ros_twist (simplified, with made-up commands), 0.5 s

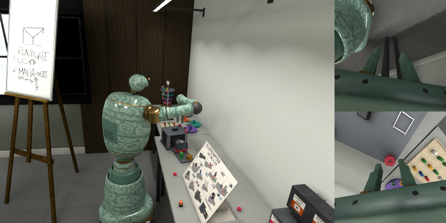R 488 -193 184, 0 0 -100, -20 98 0, 34. L 317 207 3, 3 -7 -100, 99 17 2, 41. Base. Camera -946 -1205 919, 73 59 -35, 64 -77 4

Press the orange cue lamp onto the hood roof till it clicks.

right_twist: {linear: {x: -0.001, y: -0.001, z: 0.013}, angular: {x: 0.00, y: 0.00, z: 0.00}}
right_gripper: {position: 0.034}
left_twist: {linear: {x: 0.000, y: 0.000, z: 0.013}, angular: {x: 0.00, y: 0.00, z: 0.00}}
left_gripper: {position: 0.041}
cmd_vel: {linear: {x: 0.000, y: 0.000}, angular: {z: 0.000}}
